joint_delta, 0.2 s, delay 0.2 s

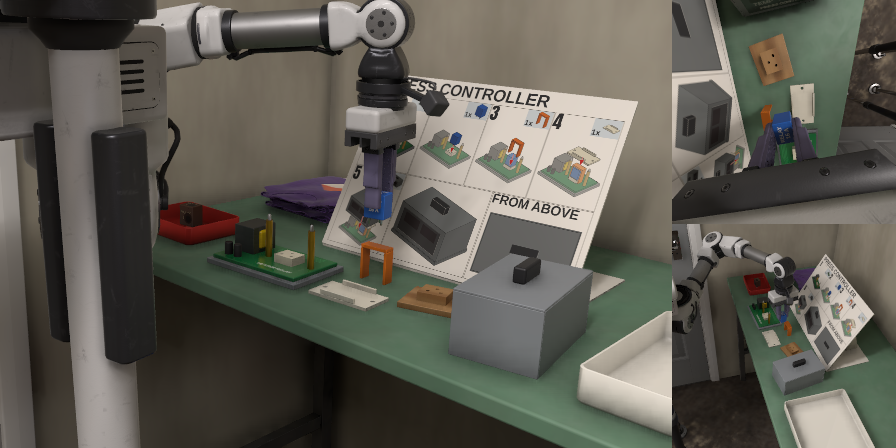R joints -53 108 74 117 66 95 18, 638 -72 133, 1 -1 -100, -100 -8 -1, 23. Torso joints 504. Base. Camera -272 -638 394, 79 55 -27, 58 -81 4

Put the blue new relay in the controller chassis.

R355456458526513550669477 B500500500
